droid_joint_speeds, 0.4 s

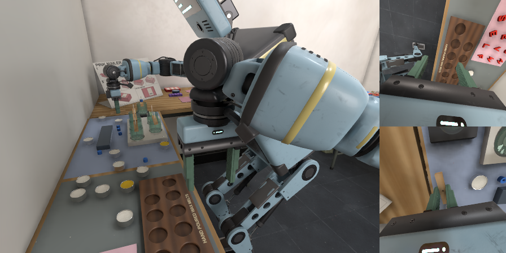R joints 123 65 -89 85 -90 91 12, 547 -470 40, -1 0 -100, -13 99 0, 15. L joints 140 87 -80 131 -72 108 -43, 344 390 163, 0 0 -100, 100 -1 0, 70. Torso joints 294. Base. Camera 467 688 408, -25 -88 -40, -96 28 -2

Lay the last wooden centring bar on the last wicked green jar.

[0.16, 0.06, 0.11, 0.22, 0.06, 0.25, -0.31, 0.93, 0.00, 0.00, 0.00, 0.00, 0.00, 0.00, 0.00, 0.37, 0.000, 0.000, 0.000, 0.000]
